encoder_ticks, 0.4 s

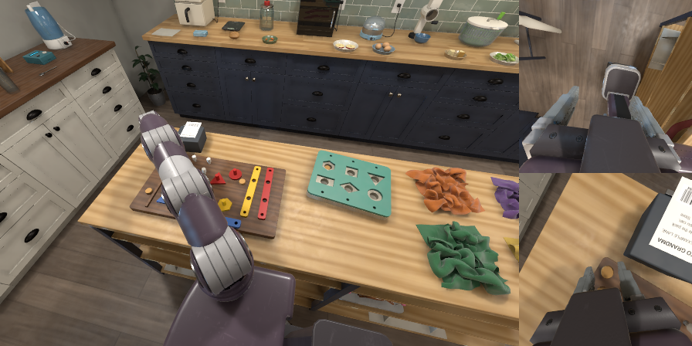R joints 45 71 1 45 -3 39 6, 521 -663 74, 26 -31 -91, -76 -65 0, 44. L joints 10 3 9 133 0 36 -10, 317 231 186, 0 0 -100, 0 -100 0, 94. Torso joints 720. Base. Head -78 51. Camera -42 -76 750, 13 -61 -78, -98 -21 0
2562,2855,2062,2555,2014,2494,2115,44,2158,2081,2149,3559,2049,2452,1937,94,720,0,0,2048,1160,2632

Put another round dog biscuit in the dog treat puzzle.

2563,2890,2068,2538,2016,2470,2109,44,2158,2081,2149,3559,2049,2452,1937,94,720,0,0,2048,1160,2632
